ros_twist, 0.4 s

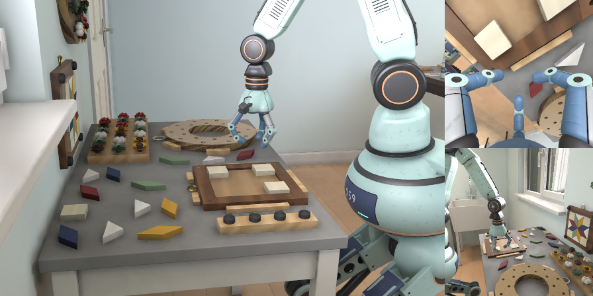R 266 -157 68, 0 0 -100, 35 -94 -1, 51, tips 0 -36 138, 28 16 133, -28 16 133. Base. Camera 667 945 443, -26 -91 -32, -96 27 1

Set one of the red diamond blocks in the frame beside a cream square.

twist: {linear: {x: 0.003, y: -0.052, z: -0.022}, angular: {x: 0.01, y: 0.01, z: 0.13}}
gripper: {position: 0.048}
thumb: {thumb_x: 0.000, thumb_y: 0.000, thumb_z: -0.001}
index: {index_x: -0.001, index_y: 0.003, index_z: -0.001}
middle: {middle_x: 0.000, middle_y: -0.001, middle_z: -0.003}
cmd_vel: {linear: {x: 0.000, y: 0.000}, angular: {z: 0.000}}
